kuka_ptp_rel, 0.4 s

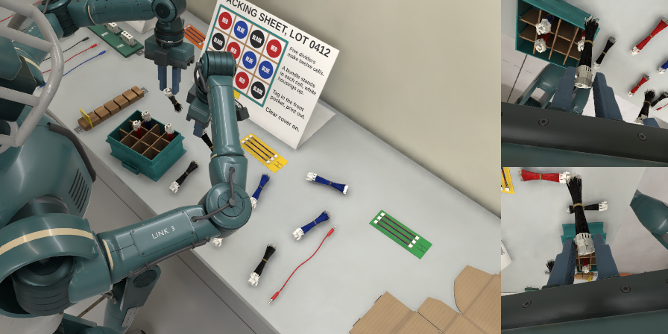R joints 77 -3 -68 75 -97 100 124, 426 113 232, -16 19 -97, -75 -66 0, 24. L joints 69 60 -59 105 98 -106 -92, 404 273 232, -19 -17 -97, 66 -75 0, 24. Torso joints 414. Base. Camera 175 -686 1132, 26 56 -78, 90 -43 0

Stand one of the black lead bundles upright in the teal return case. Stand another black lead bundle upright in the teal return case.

R: PTP_REL {A1 0.13, A2 -0.18, A3 -0.08, A4 -0.47, A5 0.16, A6 0.30, A7 -0.11}
R: GRIP(13.8)
L: PTP_REL {A1 0.05, A2 -0.15, A3 -0.04, A4 -0.09, A5 -0.04, A6 -0.05, A7 0.06}
L: GRIP(13.8)
SET_base({forward -44.4, left 64.2, turn_left -4.20})
